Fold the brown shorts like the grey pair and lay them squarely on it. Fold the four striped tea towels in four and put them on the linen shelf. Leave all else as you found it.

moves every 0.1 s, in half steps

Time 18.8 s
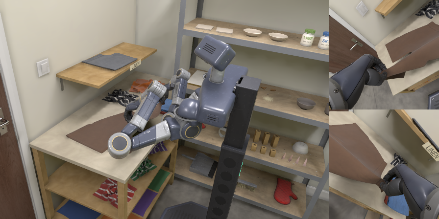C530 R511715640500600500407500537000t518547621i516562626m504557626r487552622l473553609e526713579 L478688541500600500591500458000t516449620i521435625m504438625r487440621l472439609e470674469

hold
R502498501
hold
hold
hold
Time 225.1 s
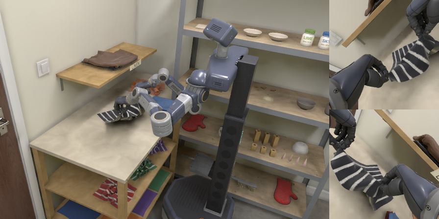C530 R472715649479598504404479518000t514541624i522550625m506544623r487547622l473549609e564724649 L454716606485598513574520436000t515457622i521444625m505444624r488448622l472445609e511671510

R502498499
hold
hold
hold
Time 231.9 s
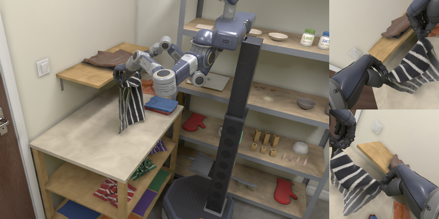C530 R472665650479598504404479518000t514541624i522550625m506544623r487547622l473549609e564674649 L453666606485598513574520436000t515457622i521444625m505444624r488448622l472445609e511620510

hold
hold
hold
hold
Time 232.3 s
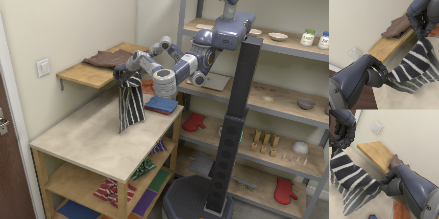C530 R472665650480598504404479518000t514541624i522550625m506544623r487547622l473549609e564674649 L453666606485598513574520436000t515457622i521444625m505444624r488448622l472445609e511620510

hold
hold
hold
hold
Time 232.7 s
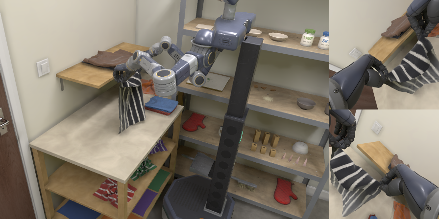C530 R472665650480598504404479518000t514541624i522550625m506544623r487547622l473549609e564674649 L453666606485598513574520436000t515457622i521444625m505444624r488448622l472445609e511620510

hold
hold
hold
hold
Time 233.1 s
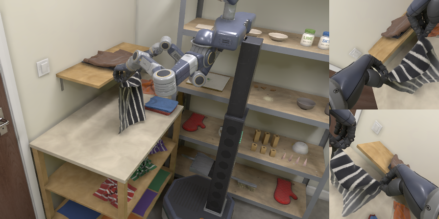C530 R472665650479598504404479518000t514541624i522550625m506544623r487547622l473549609e564674649 L453666606485598513574520436000t515457622i521444625m505444624r488448622l472445609e511620510

hold
hold
hold
hold
hold
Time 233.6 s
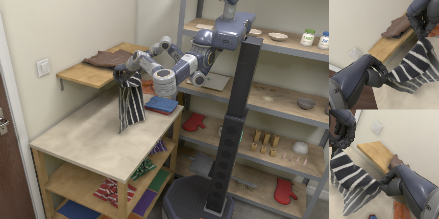C530 R472665650479598504404479518000t514541624i522550625m506544623r487547622l473549609e564674649 L453666606485598513574520436000t515457622i521444625m505444624r488448622l472445609e511620510

hold
hold
hold
hold
hold
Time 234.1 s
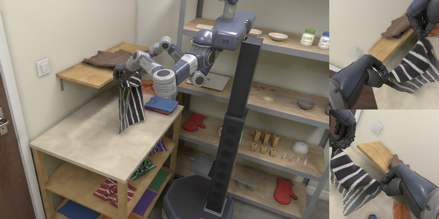C530 R472665650479598504404479518000t514541624i522550625m506544623r487547622l473549609e564674649 L453666606485598513574520436000t515457622i521444625m505444624r488448622l472445609e511620510

R510496497499500498500 L509496494500498500500
R519492495 L515492486499498498500
R529486490499500496500 L523488477497498497500
R534484487498500494500 L527484470495496495500
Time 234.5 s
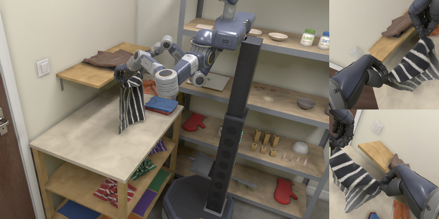C530 R475664648481598504403481518000t514541624i522550625m506544623r487547622l473549609e564674648 L456665603486598512575518437000t515457622i521444625m505444624r488448622l472445609e514619507

R536484486498500492500 L529484468495494495500
R536484488498500492500 L527484468497496495500
R534484489498500494500 L527484468497496495500e528472482
R534486489500500494500 L525484469495496495500
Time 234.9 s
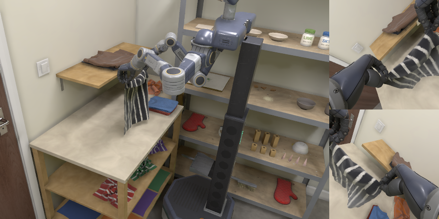C530 R482661645486599502403486518000t514541624i522550625m506544623r487547622l473549609e564673647 L461661595490599508578513439000t515457622i521444625m505444624r488448622l472445609e520614503

R529488490500498494500 L523488475497496495500
R521492492499498496500 L516492483497498497500
R512496497 L510494491
hold
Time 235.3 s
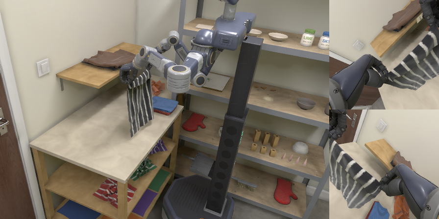C530 R487659643489599502402489518000t514541624i522550625m506544623r487547622l473549609e564673646 L465660591492599506580510440000t515457622i521444625m505444624r488448622l472445609e524611501

hold
hold
hold
R504498501
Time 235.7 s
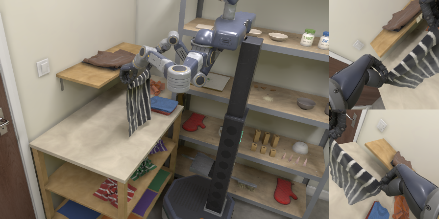C530 R486659643489599502402489518000t514541624i522550625m506544623r487547622l473549609e564673646 L465660591492599506580510440000t515457622i521444625m505444624r488448622l472445609e524611501

hold
hold
hold
hold
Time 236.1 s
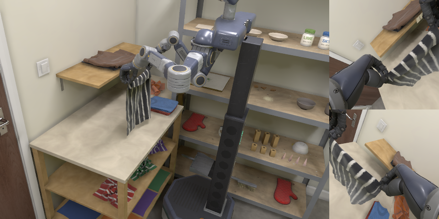C530 R487659643489599502402489518000t514541624i522550625m506544623r487547622l473549609e564673646 L465660591492599506580510440000t515457622i521444625m505444624r488448622l472445609e524611501

hold
hold
hold
hold
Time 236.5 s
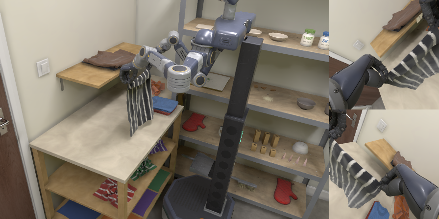C530 R486659643489599502402489518000t514541624i522550625m506544623r487547622l473549609e564673646 L465660591492599506580510440000t515457622i521444625m505444624r488448622l472445609e524611501

hold
hold
hold
hold
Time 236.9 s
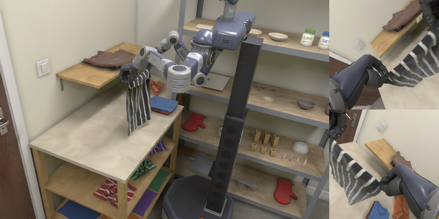C530 R486659643489599502402489518000t514541624i522550625m506544623r487547622l473549609e564673646 L465660591492599506580510440000t515457622i521444625m505444624r488448622l472445609e524611501

hold
hold
hold
hold
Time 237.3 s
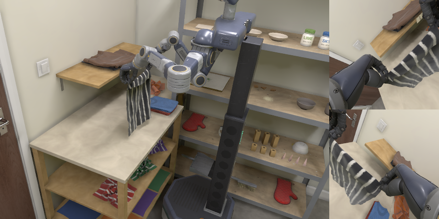C530 R486659643489599502402489518000t514541624i522550625m506544623r487547622l473549609e564673646 L465660591492599506580510440000t515457622i521444625m505444624r488448622l472445609e524611501

hold
hold
hold
hold
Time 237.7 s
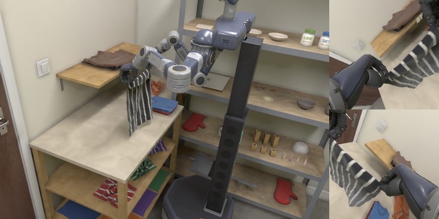C530 R486659643489599502402489518000t514541624i522550625m506544623r487547622l473549609e564673646 L465660591492599506580510440000t515457622i521444625m505444624r488448622l472445609e524611501

hold
hold
hold
hold
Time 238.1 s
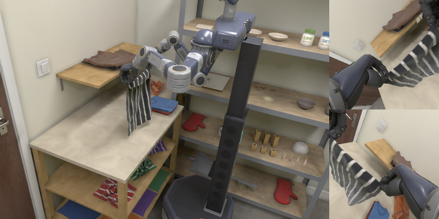C530 R486659643489599502402489518000t514541624i522550625m506544623r487547622l473549609e564673646 L465660591492599506580510440000t515457622i521444625m505444624r488448622l472445609e524611501

hold
hold
hold
hold
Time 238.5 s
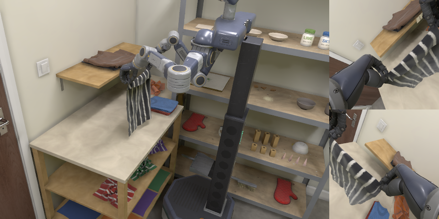C530 R486659643489599502402489518000t514541624i522550625m506544623r487547622l473549609e564673646 L465660591492599506580510440000t515457622i521444625m505444624r488448622l472445609e524611501

hold
hold
B499503500
B494510501
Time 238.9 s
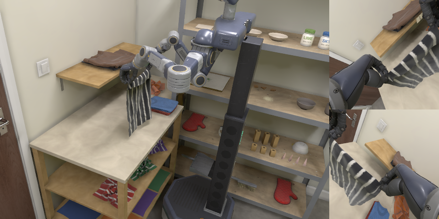C530 R486659643489599502402489518000t514541624i522550625m506544623r487547622l473549609e564673645 L465660591492600506580510440000t515457622i521444625m505444624r488448622l472445609e524611501

B488521501
B482532502
B477541502
B473548503
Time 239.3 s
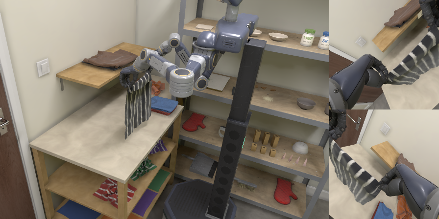C530 R488659629489599502402489517000t514541624i522550625m506544623r487547622l473549609e565673630 L467659576492600505580510441000t515457622i521444625m505444624r488448622l472445609e527611485

B471552503
B470552503
B472550502
B474546502
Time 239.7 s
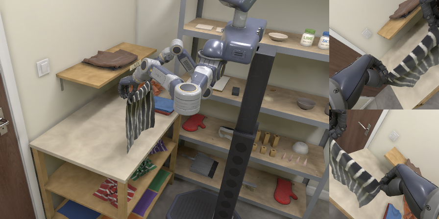C530 R491659599489599502402489516000t514541624i522550625m506544623r487547622l473549609e568673604 L470660547492599506580510442000t515457622i521444625m505444624r488448622l472445609e530611459

B478539502
B482531502
B488521501
B494510501
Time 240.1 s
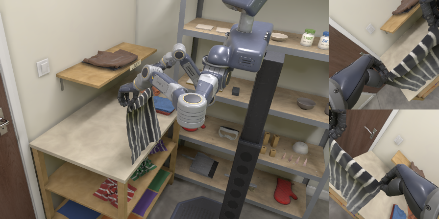C530 R493659583489599502402489516000t514541624i522550625m506544623r487547622l473549609e570673587 L472660530492599506581510442000t515457622i521444625m505444624r488448622l472445609e532611442

hold
hold
hold
hold
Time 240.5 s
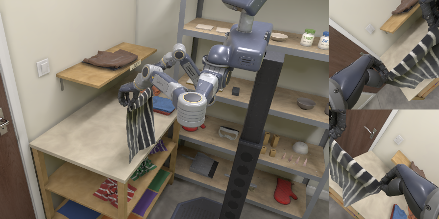C530 R492659584489599502402489516000t514541624i522550625m506544623r487547622l473549609e570673587 L472660531492600505581510442000t515457622i521444625m505444624r488448622l472445609e532611442

R504496491500500500500
hold
R504498499
hold
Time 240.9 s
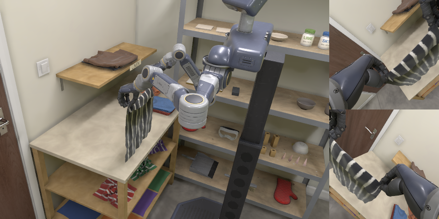C530 R493659582490599502402489516000t514541624i522550625m506544623r487547622l473549609e570672587 L472660529492599506581510442000t515457622i521444625m505444624r488448622l472445609e533611441

hold
hold
R504504499 L504504499
R503516497e499516498 L504516499e502518499
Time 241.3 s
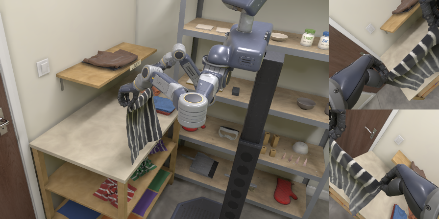C530 R492660583490599502402489516000t514541624i522550625m506544623r487547622l473549609e570673587 L472660530492600506581510442000t515457622i521444625m505444624r488448622l472445609e533611441

R504532499e498534499 L504532499e500534500
R502544501e498544501 L502544501e498544501
R503546503e501544502 L502546501e498546501
R503542503e500542500 L503540503e500544500
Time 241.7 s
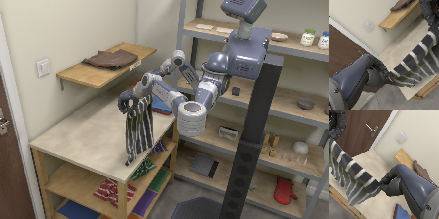C530 R493669583490599502402490516000t514541624i522550625m506544623r487547622l473549609e570682587 L472669530492600506581510442000t515457622i521444625m505444624r488448622l472445609e533620441

R502530501e493534496 L505528503e500536500
L504512501
hold
R504498501
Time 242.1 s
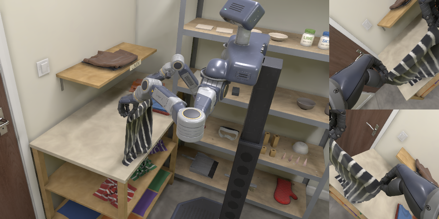C530 R492673583489599502402489516000t514541624i522550625m506544623r487547622l473549609e569686586 L472673530492599506581510442000t515457622i521444625m505444624r488448622l472445609e533625441

hold
hold
hold
hold
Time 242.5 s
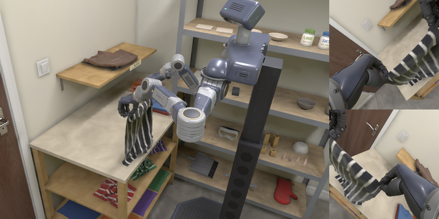C530 R493673583490599502402489516000t514541624i522550625m506544623r487547622l473549609e570686587 L472673530492599506581510442000t515457622i521444625m505444624r488448622l472445609e533625441

hold
hold
hold
hold
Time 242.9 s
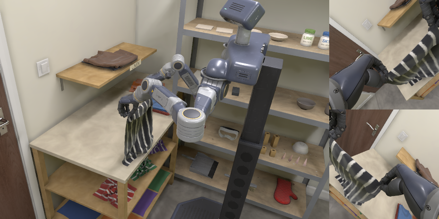C530 R493673583490599502402489516000t514541624i522550625m506544623r487547622l473549609e570686587 L472673530492599506581510442000t515457622i521444625m505444624r488448622l472445609e533625441

hold
hold
hold
hold
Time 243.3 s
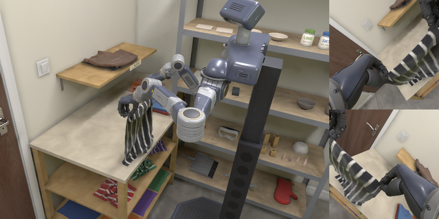C530 R492673583490599502402489516000t514541624i522550625m506544623r487547622l473549609e570686587 L472673530492599506581510442000t515457622i521444625m505444624r488448622l472445609e533625441

hold
hold
hold
hold
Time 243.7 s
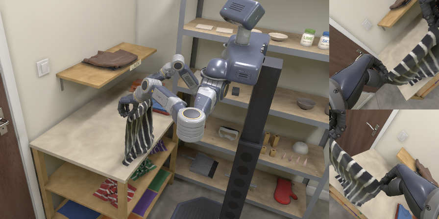C530 R493673583490599502402489516000t514541624i522550625m506544623r487547622l473549609e570686587 L472673530492599506581510442000t515457622i521444625m505444624r488448622l472445609e533625441

hold
hold
hold
hold
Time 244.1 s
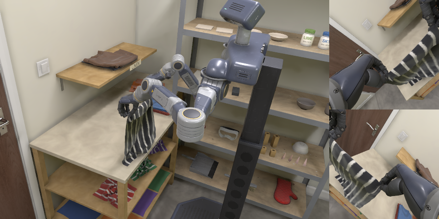C530 R493673583490599502402489516000t514541624i522550625m506544623r487547622l473549609e570686587 L472673530492599506581510442000t515457622i521444625m505444624r488448622l472445609e533625441

hold
hold
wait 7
B502500500
B511500500
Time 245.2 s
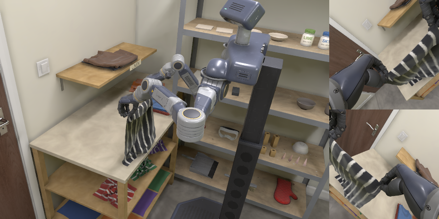C530 R492673583489599502402489516000t514541624i522550625m506544623r487547622l473549609e569686587 L472673530492599506581510442000t515457622i521444625m505444624r488448622l472445609e533625441

B524500500
L495502505 B536500500
B542500499
B543500499
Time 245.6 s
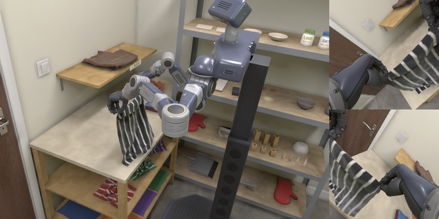C530 R477673589490599502402489516000t514541624i522550625m506544623r487547622l473549609e557686592 L456673536492599506581510442000t515457622i521444625m505444624r488448622l472445609e520625447

B538500499
B527500500
B512500500
hold
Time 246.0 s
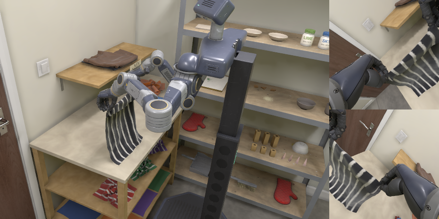C530 R467673593490599501402490516000t514541624i522550625m506544623r487547622l473549609e545686597 L446674541492600506581510442000t515457622i521444625m505444624r488448622l472445609e509625451

hold
hold
hold
hold
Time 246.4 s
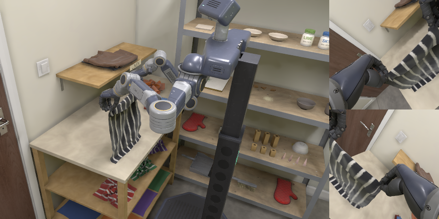C530 R469673593490599502402489516000t514541624i522550625m506544623r487547622l473549609e546686596 L448673540492599506581510442000t515457622i521444625m505444624r488448622l472445609e509625451

hold
hold
hold
hold
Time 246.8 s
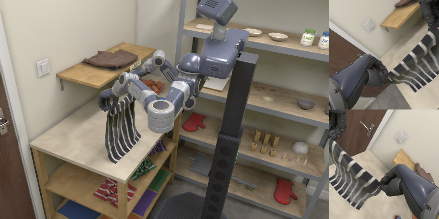C530 R468673593489599502402489516000t514541624i522550625m506544623r487547622l473549609e546686597 L448673540492599506581510442000t515457622i521444625m505444624r488448622l472445609e509625451

hold
hold
hold
hold
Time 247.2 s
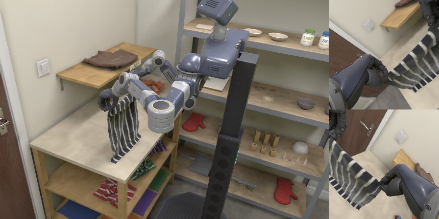C530 R468673593490599502402490516000t514541624i522550625m506544623r487547622l473549609e546686597 L447673540492600506581510442000t515457622i521444625m505444624r488448622l472445609e509625451

hold
hold
hold
hold
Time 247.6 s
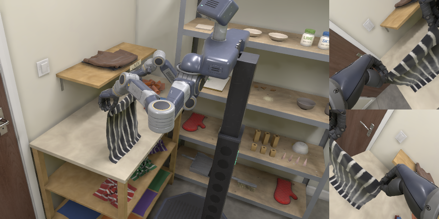C530 R468673593489599502402489516000t514541624i522550625m506544623r487547622l473549609e546686597 L448673540492599506581510442000t515457622i521444625m505444624r488448622l472445609e509625451

hold
hold
hold
hold
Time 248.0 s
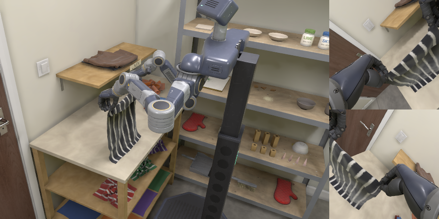C530 R468673593490599502402489516000t514541624i522550625m506544623r487547622l473549609e546686597 L448673540492599506581510442000t515457622i521444625m505444624r488448622l472445609e509625451

hold
hold
hold
hold
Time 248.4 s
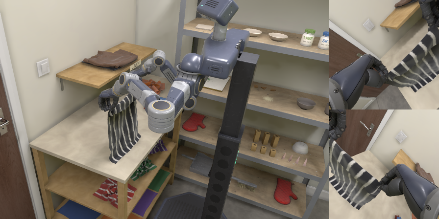C530 R468673593490599502402489516000t514541624i522550625m506544623r487547622l473549609e546686597 L448673540492599506581510442000t515457622i521444625m505444624r488448622l472445609e509625451

hold
hold
hold
hold
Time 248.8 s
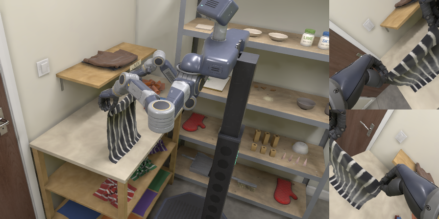C530 R468673593490599502402489516000t514541624i522550625m506544623r487547622l473549609e546686597 L448673540492599506581510442000t515457622i521444625m505444624r488448622l472445609e509625451

hold
hold
hold
hold
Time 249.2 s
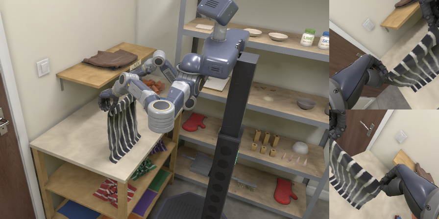C530 R468673593490599502402489516000t514541624i522550625m506544623r487547622l473549609e546686597 L448673540492599506581510442000t515457622i521444625m505444624r488448622l472445609e509625451

hold
hold
hold
hold
hold
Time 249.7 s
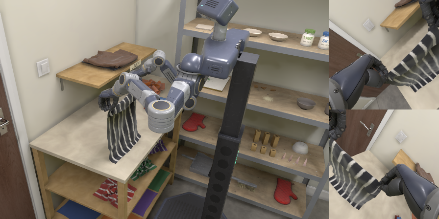C530 R468673593490599502402489516000t514541624i522550625m506544623r487547622l473549609e546686597 L448673540492599506581510442000t515457622i521444625m505444624r488448622l472445609e509625451

hold
hold
hold
hold
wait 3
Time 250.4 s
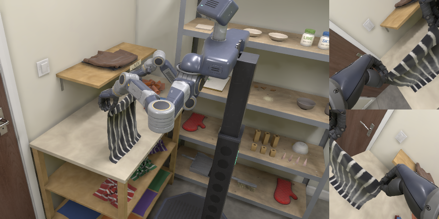C530 R468673593490599502402489516000t514541624i522550625m506544623r487547622l473549609e546686597 L448673540492599506581510442000t515457622i521444625m505444624r488448622l472445609e509625451

R496506507501500502500 L496506507501500502500
R487514514501500504500 L487514514
R478522520499500504500 L476522521503500503500
R471528524500502506500 L469528525503500505500
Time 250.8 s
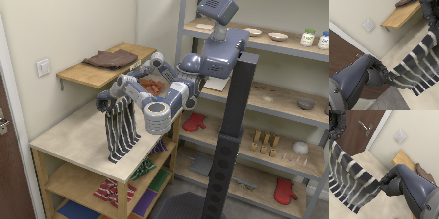C530 R464677596487599502402487516000t514541624i522550625m506544623r487547622l473549609e547687598 L443677543490599507580513442000t515457622i521444625m505444624r488448622l472445609e505628453

R469532525502502508500 L468532527504502507500
R471534524502500508500 L469532525504502507500
R471532524500500508500 L471532522503500505500
R471532522500502508500 L469530523503500505500e478528518
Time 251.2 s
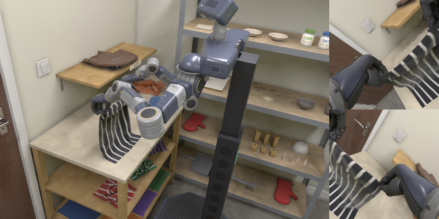C530 R457684601482598503403482517000t514541624i522550625m506544623r487547622l473549609e550689602 L435685549486598510579517442000t515457622i521444625m505444624r488448622l472445609e500636457

R471534522502502508500 L469532523504500507500e480528520
R471536522502500508500 L469534523504500507500
R471534522500500508500 L469536523503502505500
R471536522500502508500 L470536520504502507500
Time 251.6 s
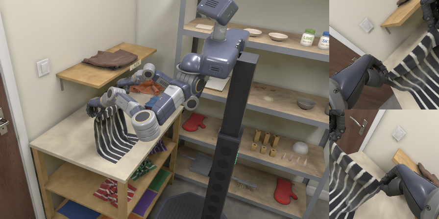C530 R449692606477597504404476517000t514541624i522550625m506544623r487547622l473549609e552691604 L427693554482597513578522441000t515457622i521444625m505444624r488448622l472445609e496643462

R472536520500502508500 L470534518506500509500
R472536520503500510500 L472534520506500509500
R472536520503500512500 L472538518506500509500
R472538520502500514500 L472538518507500511500
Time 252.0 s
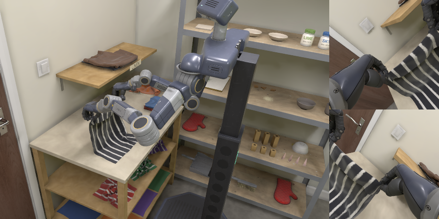C530 R442701610470595506406469517000t514541624i522550625m506544623r487547622l473549609e553691606 L420701558476595518576530442000t515457622i521444625m505444624r488448622l472445609e495652467

R472540520502500514500 L474538517507498511500
R472540518501500512500 L474538517507500511500
R473540515501500512500 L472540518507500511500
R471540516503500512500 L471540516506500509500
